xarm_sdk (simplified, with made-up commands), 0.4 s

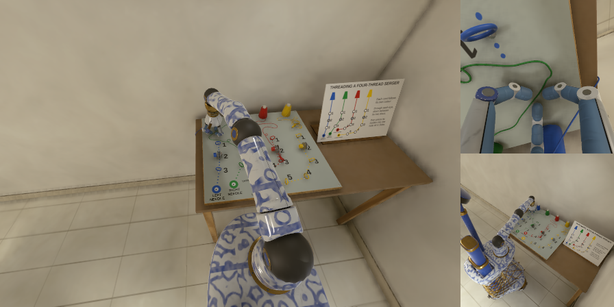R 715 155 780, 10 3 -99, 77 63 9, 20, tips 0 -17 132, 16 9 132, -16 9 133. Base. Head -6 51. Camera 15 142 1457, 62 -7 -78, -11 -99 0
arm.set_servo_cartesian([715.0, 155.0, 780.3, 174.6, 2.4, 129.0])
arm.set_gripper_position(120)
arm.move_thumb(0.0, -17.4, 131.9)
arm.move_index(15.7, 8.6, 132.2)
arm.move_middle(-16.1, 9.5, 132.6)
base.move(0.0, 0.0, 0.0)
head.move(-6.5, 51.4)

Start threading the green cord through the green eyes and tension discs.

arm.set_servo_cartesian([715.1, 155.0, 779.1, 174.5, 2.4, 129.0])
arm.set_gripper_position(64)
arm.move_thumb(0.0, -13.5, 133.0)
arm.move_index(11.7, 6.6, 132.1)
arm.move_middle(-12.1, 6.5, 132.6)
base.move(-0.1, 0.0, 0.0)
head.move(-6.4, 51.4)
